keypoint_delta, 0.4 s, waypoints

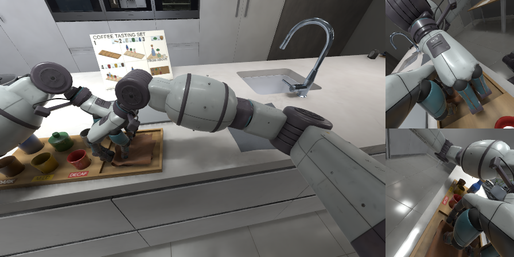R -254 403 316, 0 100 -1, -99 0 -12, 26, tips 21 35 153, 30 81 154, 6 81 155. L -263 399 392, -1 100 0, -99 0 -13, 26, tips 21 -35 153, 30 -82 154, 6 -81 155. Base. Head 0 42. Camera 1361, 0 67 74, 100 0 0

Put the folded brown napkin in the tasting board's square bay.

R502481501496500500505500501t500501500i500499500m500499500 L502481500505500500496500499t500499500i500501500m500501500 B500500500
